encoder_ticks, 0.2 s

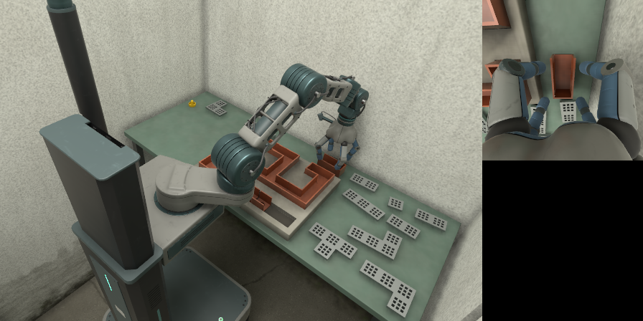R joints 56 -41 44 76 0 60 34, 611 -258 67, 0 0 -100, 65 -76 0, 87, tips 0 -53 158, 53 0 157, 0 53 158, -53 0 158. Torso joints 565. Base. Camera -384 -527 857, 61 43 -66, 62 -78 6
2681,1581,2549,2911,2052,2734,2440,87,0,-53,158,53,0,157,0,53,158,-53,0,158,565,0,0,2048

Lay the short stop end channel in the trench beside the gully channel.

2681,1581,2562,2918,2052,2715,2440,87,0,-53,158,53,0,157,0,54,158,-53,0,158,565,0,0,2048
